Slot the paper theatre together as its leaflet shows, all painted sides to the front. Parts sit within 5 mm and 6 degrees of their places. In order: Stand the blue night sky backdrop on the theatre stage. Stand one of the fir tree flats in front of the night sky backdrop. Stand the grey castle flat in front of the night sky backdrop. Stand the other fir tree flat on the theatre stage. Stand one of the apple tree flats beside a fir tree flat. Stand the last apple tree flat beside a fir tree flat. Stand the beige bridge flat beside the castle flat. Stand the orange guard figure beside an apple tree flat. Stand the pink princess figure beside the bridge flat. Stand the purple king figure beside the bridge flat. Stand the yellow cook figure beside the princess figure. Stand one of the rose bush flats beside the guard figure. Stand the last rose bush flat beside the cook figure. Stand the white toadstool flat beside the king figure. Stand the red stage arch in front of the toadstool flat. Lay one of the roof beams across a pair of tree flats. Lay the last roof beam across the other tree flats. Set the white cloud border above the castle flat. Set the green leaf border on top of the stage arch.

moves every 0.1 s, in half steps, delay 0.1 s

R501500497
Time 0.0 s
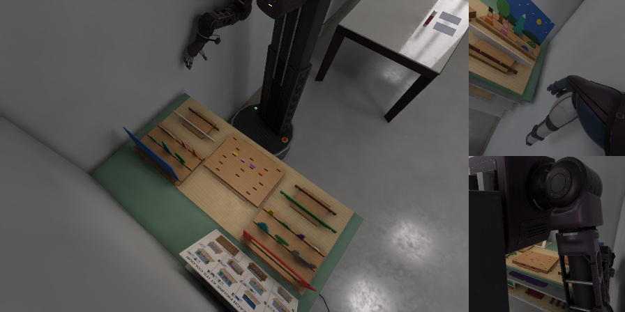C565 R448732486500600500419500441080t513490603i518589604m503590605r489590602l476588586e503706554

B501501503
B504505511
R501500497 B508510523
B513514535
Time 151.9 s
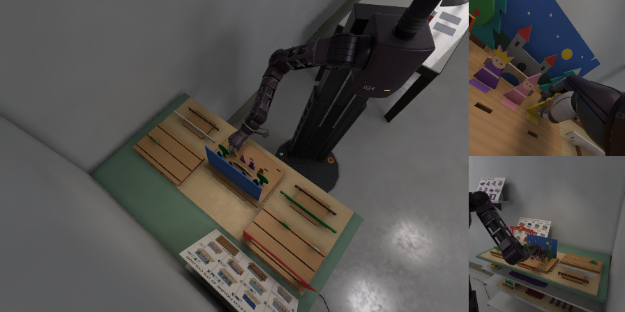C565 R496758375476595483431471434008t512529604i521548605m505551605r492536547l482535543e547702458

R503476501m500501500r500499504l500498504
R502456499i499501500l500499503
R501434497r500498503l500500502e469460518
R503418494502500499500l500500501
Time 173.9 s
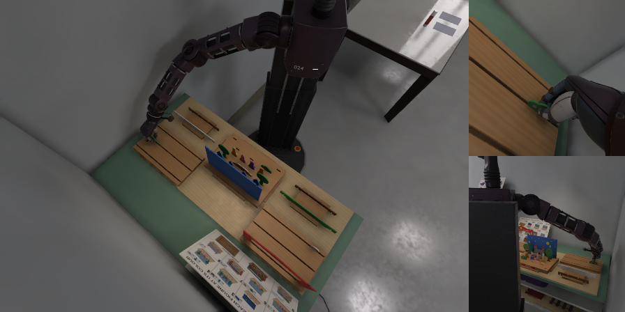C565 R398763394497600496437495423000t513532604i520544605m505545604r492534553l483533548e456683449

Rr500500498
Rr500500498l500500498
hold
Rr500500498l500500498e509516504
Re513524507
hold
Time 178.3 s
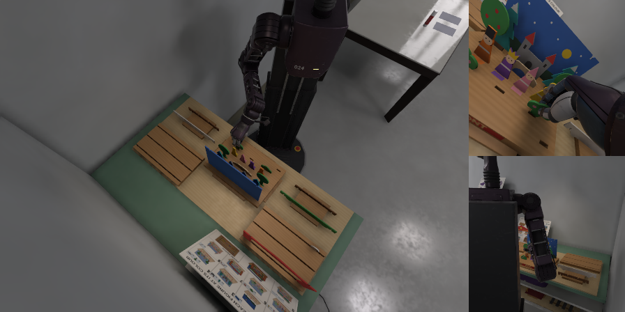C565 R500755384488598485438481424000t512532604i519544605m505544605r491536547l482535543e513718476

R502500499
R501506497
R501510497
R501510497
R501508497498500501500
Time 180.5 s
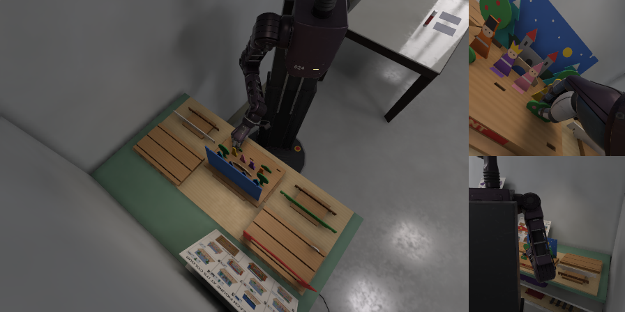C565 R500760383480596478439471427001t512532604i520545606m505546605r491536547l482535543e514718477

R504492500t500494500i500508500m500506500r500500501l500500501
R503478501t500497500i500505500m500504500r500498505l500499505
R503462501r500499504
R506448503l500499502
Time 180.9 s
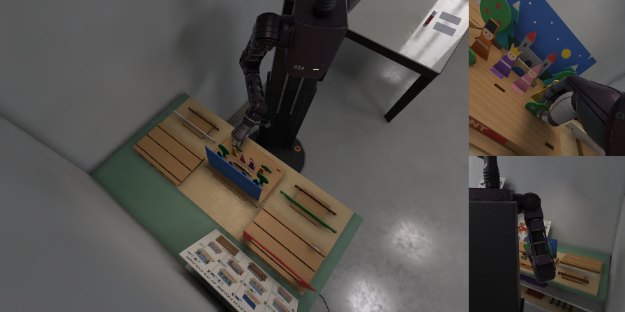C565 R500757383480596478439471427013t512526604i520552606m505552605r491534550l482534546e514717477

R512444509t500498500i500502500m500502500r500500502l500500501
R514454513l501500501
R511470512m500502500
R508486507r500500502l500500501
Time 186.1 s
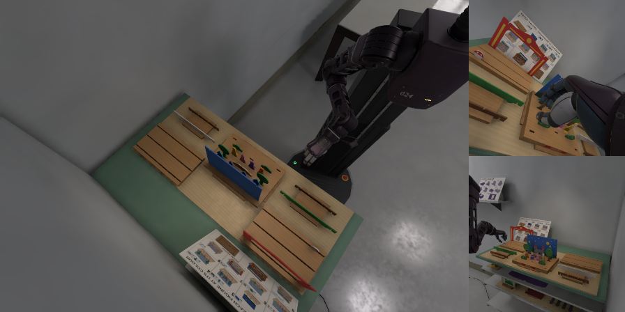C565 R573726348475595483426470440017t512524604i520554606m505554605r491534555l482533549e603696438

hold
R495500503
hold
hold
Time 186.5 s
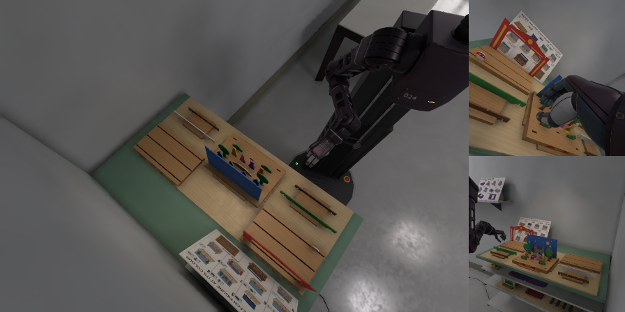C565 R572726348476596483426470440017t512524604i520554606m505554605r491534555l482533549e603696438

hold
R505506476502498499500
R505514456502496496500
R507524427504494495500
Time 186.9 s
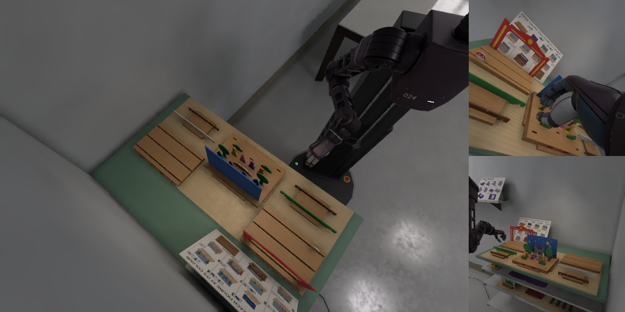C565 R573727346476596483426471439017t512524604i520554606m505554605r491534555l482533549e602699434

R511530409506492494500
R512534395508492493500
R513536389507492492500e485530392
R511536390507492492500
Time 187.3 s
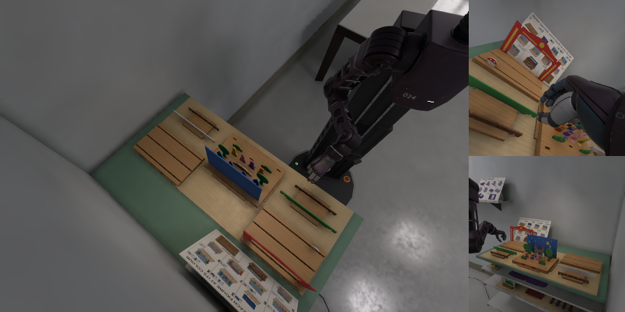C565 R575733328481597486428477435017t512524604i520554606m505554605r491534555l482533549e601706414

R511536390507490492500
R512536392507490492500
R513536389507490492500
R513536389507492492500e487490392
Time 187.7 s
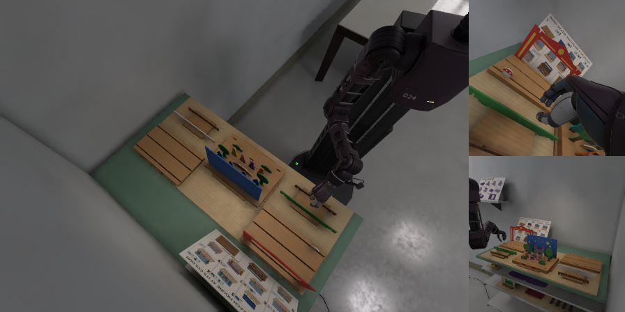C565 R577741306487599491431484429017t512524604i520554606m505554605r491534555l482533549e599707392

R514536391505490493500e467480392
R511536393504490491500e451468392
R506536400505492493500e452458394
R497532414503494494500e471458404
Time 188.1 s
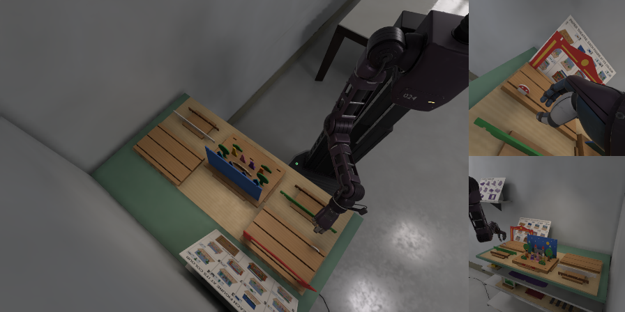C565 R579748284493600494435491424017t512524604i520554606m505554605r491534555l482533549e592702370

R495528430502496495500e493462419
R495522450e502470439
R493516467501498497500
R494510485
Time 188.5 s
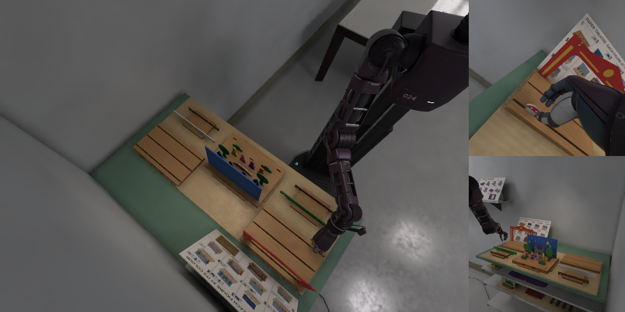C565 R578754271496600496437495423017t512524604i520554606m505554605r491534555l482533549e591695356

hold
hold
hold
hold
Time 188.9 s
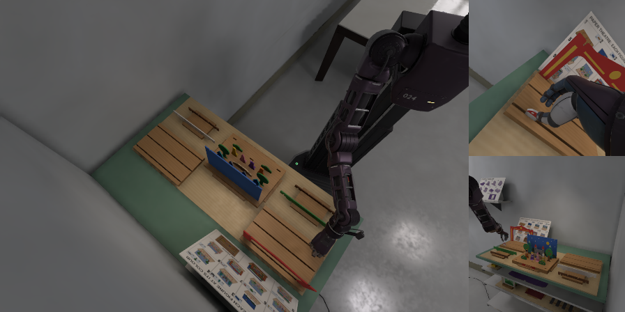C565 R577755270497600496437495422017t512524604i520554606m505554605r491534555l482533549e591694355

hold
hold
hold
R502498503
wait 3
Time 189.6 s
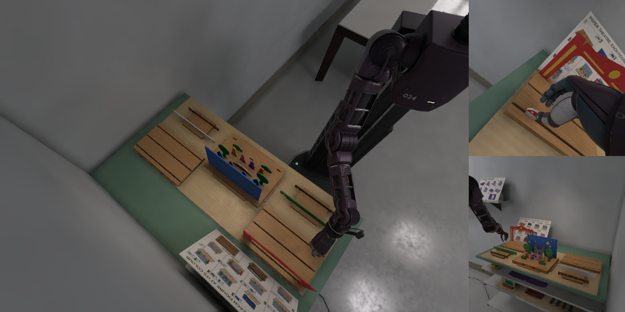C565 R577755270497600496437495422017t512524604i520554606m505554605r491534555l482533549e591694356

R503518501
R503536501t500505500i500494500m500495500l501499501
R503540501
R503532501i500493500m500495500
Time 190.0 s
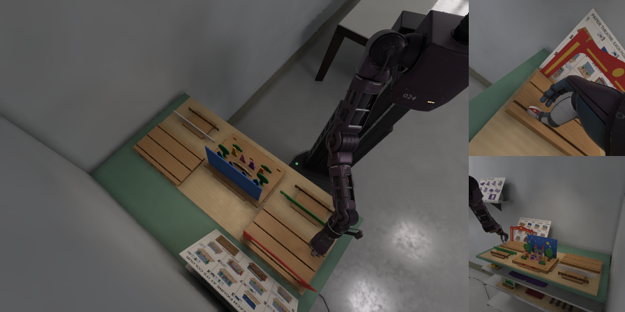C565 R577759270497600496437495422013t512526604i520551606m505552605r491534555l482533550e592693353

R503518501t500504500i500493500m500495500
Rt500504500i500493499m500495500
Rt500504500i500495499m500495500
Rt500501500m500499500
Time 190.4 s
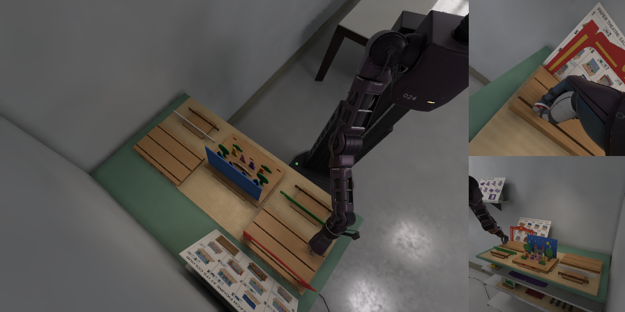C565 R577763270497600496437495422002t512530605i520544606m505546605r491534555l482533550e593692352

Rt501506498i499496499m500499499l500500499
Rt501510496i498493497m500497497r500500498l500500498
Rt501512495i498492497m499495497
Rr500500498l501500498
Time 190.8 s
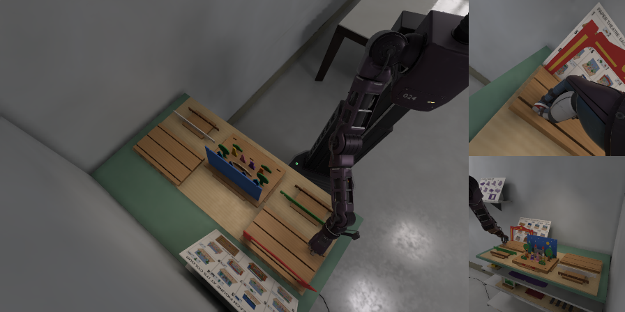C565 R577763270497600496437495422000t513532604i521544606m506545605r491534554l482533549e593692352

Rt501512496i497492497r500500498l501501498
Rm500495498r500500498
Rr500500498l500500498
hold
R501496502r500500498l500500498
R501478502
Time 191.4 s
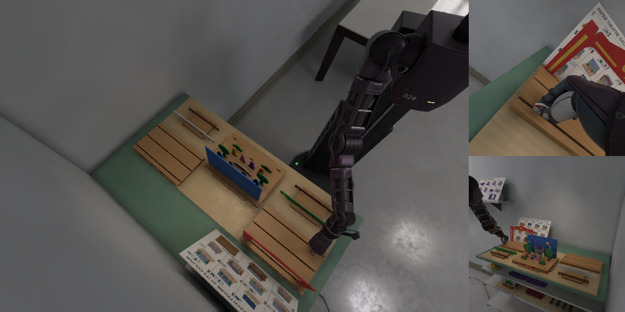C565 R577763270497600496437495422000t512532604i520544606m505544605r491534551l482533546e593692352

R499460507
R492454534r500501498l500501498
R485460566499500503500
R474470593498500504500e454538606
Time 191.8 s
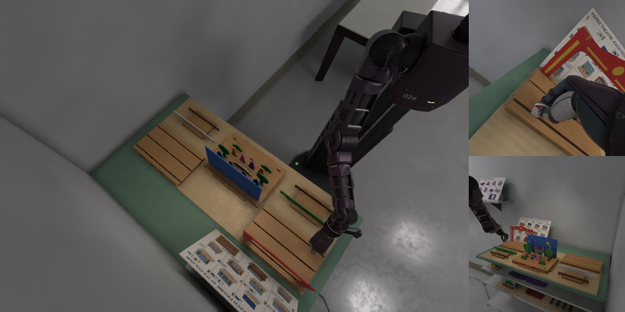C565 R576756274497600496437495423000t512532604i520543606m505544605r492534549l482534544e589698363

R471480604e448528612
R470486609498500501500r500501499l500501500e452520614
R471488611498500501500e459512615
R471486611497500502500e461502614
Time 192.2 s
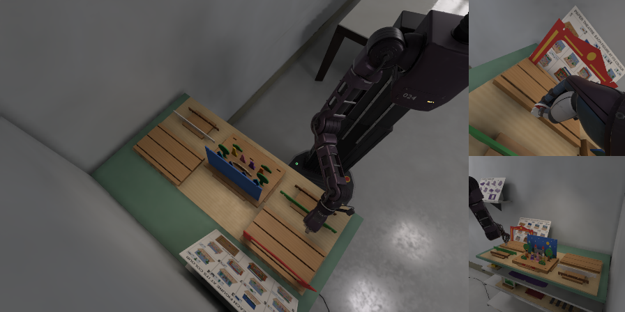C565 R570751294495600494437492423000t512532604i520543606m505545605r492535548l482535543e580703385

R470486609498500504500e463492613
R468486610498500504500e465484612
R470488609e467474608
R470488609497502502500e467464608
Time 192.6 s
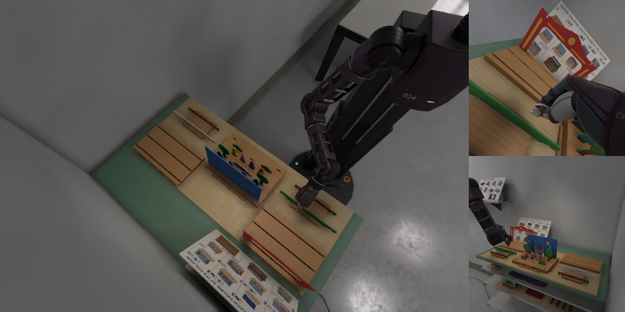C565 R564749313493599492438490423000t512532604i520543606m505545605r492536547l482535543e574701402

R469488607e471456606
R463490606498500504500e470448602
R457492603
R447498597498500504500
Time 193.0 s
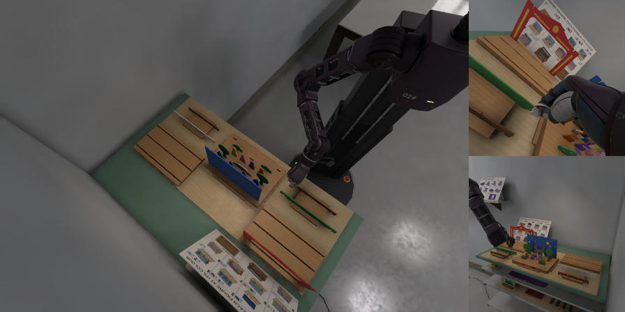C565 R556746338491599490438487423000t512532604i520543606m505545605r492536547l482535543e567690428

R438502590
R427508583498500504500
R421512575498500504500
R418516570498500504500
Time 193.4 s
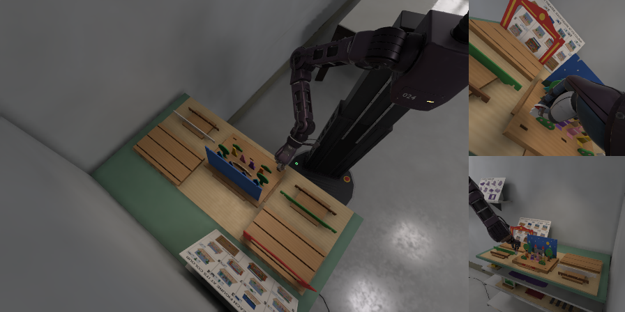C565 R543747356490599488438484423000t512532604i520543606m505545605r492536547l482535543e563677441

R417516568
R424516557499502503500
R435518544498502504500
R449518527
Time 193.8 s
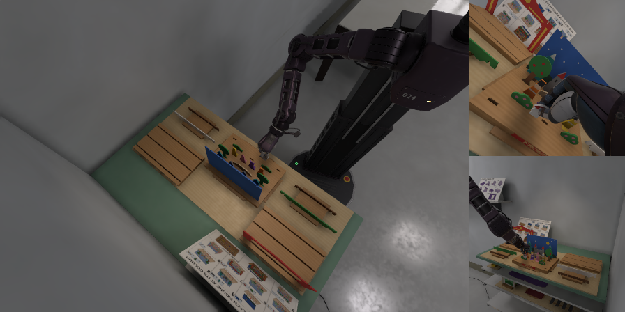C565 R527750368488598486438482424000t512532604i520543606m505545605r492536547l482535543e562672445

R460518514
R469520499500500500500
R476520490
hold
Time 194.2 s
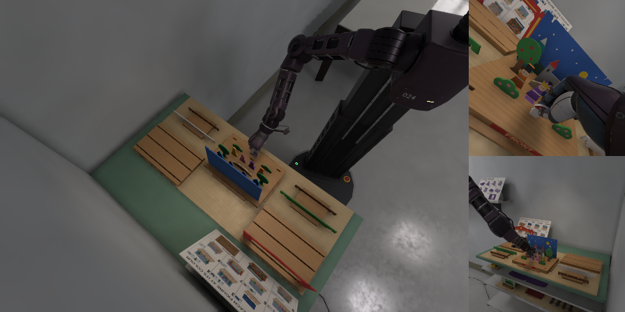C565 R519754371488598485438481424000t512532604i520543606m505545605r492536547l482535543e560674442

hold
hold
R502500499
hold
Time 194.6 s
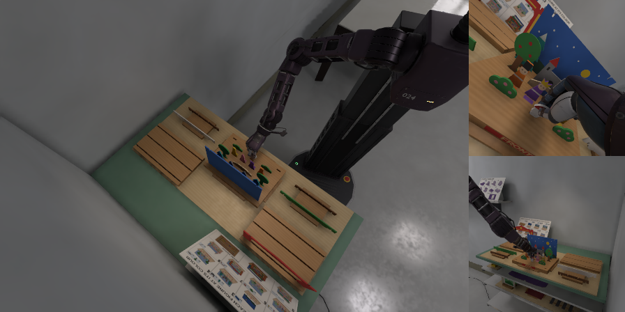C565 R518755370488598485438481424000t512532604i520543606m505545605r492536547l482535543e560674441

R500500496501504502500
R499502494502510503500
R499502494502514503500e506510494
R500502496502514503500
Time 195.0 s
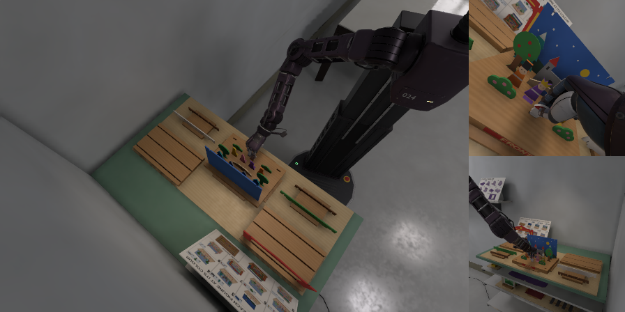C565 R517755370486598487435481426000t512532604i520543606m505545605r492536547l482535543e561676441

R500502496501510502500
hold
hold
hold
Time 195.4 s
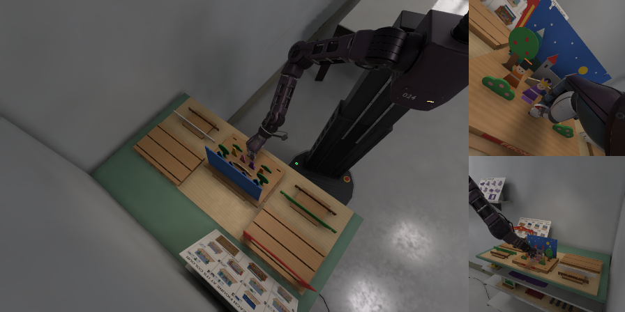C565 R517756369484598488431481430000t512532604i520543606m505545605r492536547l482535543e562677440

hold
hold
Rt503512496i499493498
hold
R501498497
R500498496
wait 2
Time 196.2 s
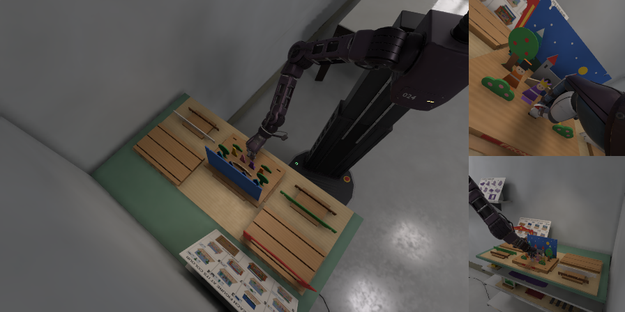C565 R517756369484598488431481430000t512532604i521543606m505545605r492536547l482535543e561677440

R502500499
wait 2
R502502499
R502504496
R502506496
R501506497499500503500
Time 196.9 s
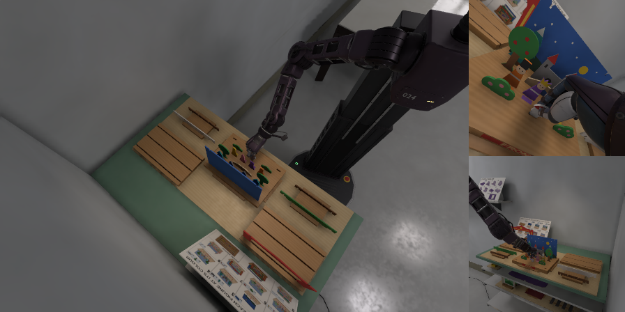C565 R517756369484598488431481430000t512532604i521543606m505545605r492536547l482535543e562678440

R501506497496500505500
R501506497492500507500
R501506497492500507500
R502508499492502507500
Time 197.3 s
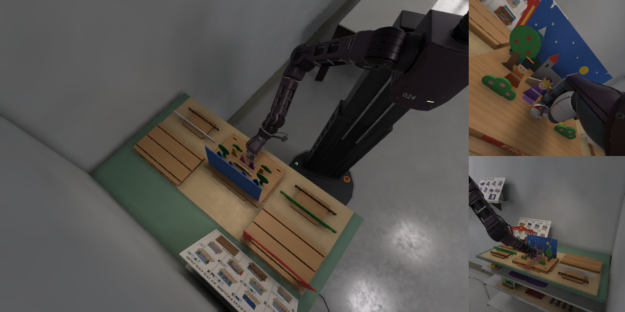C565 R516758369481597485432476431000t512532604i521543606m505545605r492536547l482535543e567682440

R501508497492502507500
R501510497
R501510497
hold
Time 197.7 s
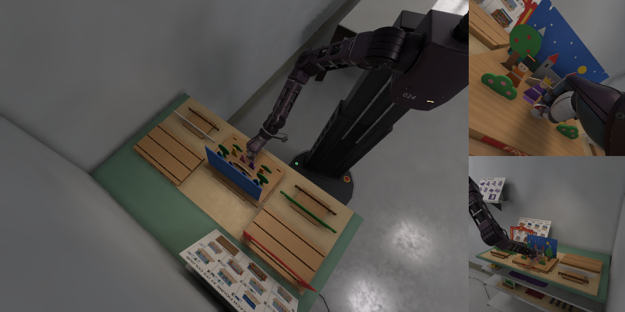C565 R516759369478596481432471432000t512532604i521543606m505545605r492536547l482535543e571686439

hold
R501500497
hold
hold
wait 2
